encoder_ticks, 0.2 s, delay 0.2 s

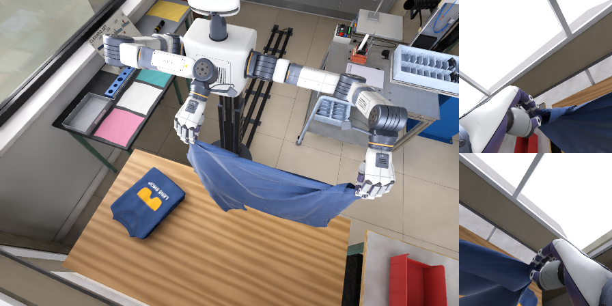R joints 123 6 -90 97 70 -95 94, 523 80 658, 28 -3 -96, 96 -9 28, 0, tips 16 42 123, 21 57 126, 4 57 125, -12 52 122, -28 54 109. L joints 134 86 -103 80 85 -68 2, 530 627 658, 27 4 -96, -95 -16 -28, 0, tips 16 -44 122, 21 -58 125, 4 -57 124, -12 -54 122, -28 -56 109. Torso joints 922. Base. Camera 879 338 1333, -45 -16 -88, -32 95 -1
3443,2114,1029,3148,2841,964,3116,0,16,42,123,21,57,126,4,57,125,-12,52,122,-28,54,109,3575,3022,877,2953,3019,1272,2074,0,16,-44,122,21,-58,125,4,-57,124,-12,-54,122,-28,-56,109,922,0,0,2048

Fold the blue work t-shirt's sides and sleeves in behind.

3447,2121,1024,3119,2802,998,3071,0,17,54,118,20,47,122,4,54,123,-12,52,122,-28,54,109,3564,2993,884,2924,3013,1315,2081,0,16,-53,118,20,-50,123,5,-54,123,-12,-54,122,-28,-56,109,923,0,0,2048
